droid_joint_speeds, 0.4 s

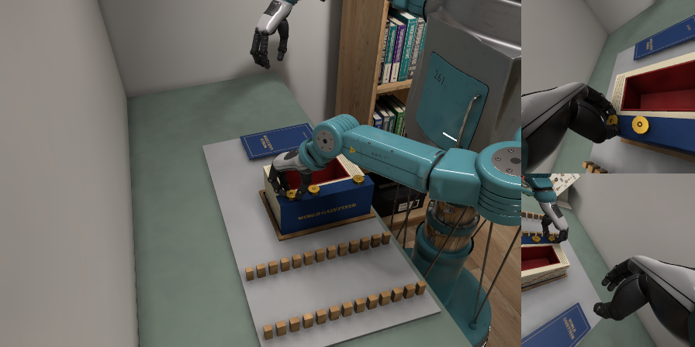R joints 101 64 -77 116 82 -72 30, 479 -241 312, 0 0 -100, 91 41 0, 35, tips 15 22 124, 24 72 126, 6 72 125. L joints 83 31 -89 92 70 -50 16, 533 54 128, -1 0 -100, -66 75 1, 17, tips 16 -31 124, 24 -62 125, 6 -63 124. Torso joints 360. Base. Camera 756 698 748, -18 -75 -64, -96 28 -5

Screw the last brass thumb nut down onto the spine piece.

[0.00, 0.00, 0.00, 0.00, 0.00, 0.00, 0.00, 0.64, 0.000, 0.000, 0.000, 0.000, 0.000, 0.000, 0.000, 0.000, 0.000, -0.10, -0.24, 0.29, -0.75, 1.22, -0.45, -2.35, 0.98, -0.004, 0.000, 0.000, 0.000, 0.000, 0.000, 0.000, 0.000, 0.000, 0.000, 0.000, 0.000, 0.000]
